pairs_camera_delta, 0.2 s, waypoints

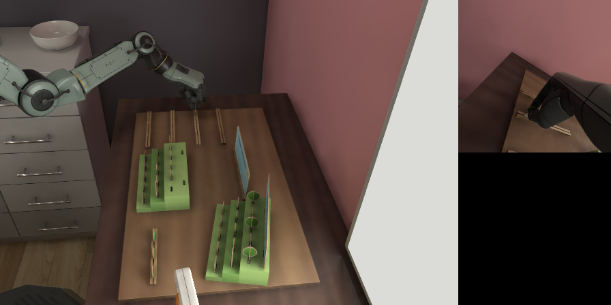R -112 -160 1372, 11 76 64, 99 -3 -13, 0, tips 19 47 148, 22 62 150, 8 52 85, -13 48 76. Base. Camera 797, 3 -78 -63

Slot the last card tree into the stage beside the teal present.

position x=+1 y=-22 z=-20 thumb thumb_x=+2 thumb_y=+12 thumb_z=-4 index index_x=+2 index_y=-12 index_z=-5 middle middle_x=+0 middle_y=+0 middle_z=-3 ring ring_x=+0 ring_y=+0 ring_z=-3 | base forward=+0 left=+0 turn_left=+0.0
